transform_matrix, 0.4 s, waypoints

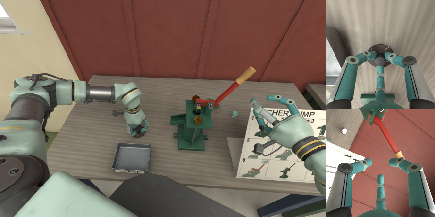R 531 -88 315, 77 63 -12, 9 8 99, 46, tips 0 -31 147, 27 15 146, -27 16 146. L 444 345 20, 0 0 -100, 61 79 0, 25, tips 0 20 147, 18 -10 147, -19 -11 147. Base. Head 26 48. Camera 97 35 675, 60 29 -75, 44 -90 0
right matrix: -0.633 0.091 0.769 0.531 0.774 0.076 0.628 -0.088 -0.002 0.993 -0.119 0.315; gripper: 0.046; thumb: 0.000 -0.031 0.147; index: 0.027 0.015 0.146; middle: -0.027 0.016 0.146
left matrix: -0.791 0.612 0.001 0.444 0.612 0.791 -0.003 0.345 -0.002 -0.001 -1.000 0.020; gripper: 0.025; thumb: 0.000 0.020 0.147; index: 0.018 -0.010 0.147; middle: -0.019 -0.011 0.147
base: 0.000 0.000 0.000
head: 0.454 0.837

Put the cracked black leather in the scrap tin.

right matrix: -0.630 0.091 0.771 0.532 0.776 0.075 0.626 -0.089 -0.001 0.993 -0.118 0.315; index: 0.027 0.015 0.145; middle: -0.027 0.016 0.147
left matrix: -0.792 0.611 0.004 0.444 0.611 0.792 0.000 0.345 -0.003 0.003 -1.000 0.020; gripper: 0.008; thumb: 0.000 0.010 0.142; index: 0.007 -0.003 0.141; middle: -0.007 -0.004 0.141
